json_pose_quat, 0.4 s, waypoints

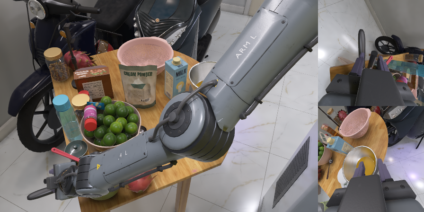R 166 -302 954, 77 0 -64, -20 -95 -24, 40. L 562 490 875, 71 -11 -70, 44 -71 56, 40. Base. Camera 124 706 1597, 27 -63 -73, -92 -39 0
{"right": {"position": [0.166, -0.302, 0.954], "rotation": [0.069, -0.895, 0.143, -0.416], "gripper": 0.040}, "left": {"position": [0.562, 0.490, 0.875], "rotation": [0.195, 0.861, 0.329, 0.336], "gripper": 0.040}, "base": [0.000, 0.000, 0.000]}

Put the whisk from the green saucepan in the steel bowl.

{"left": {"position": [0.562, 0.489, 0.875], "gripper": 0.000}}
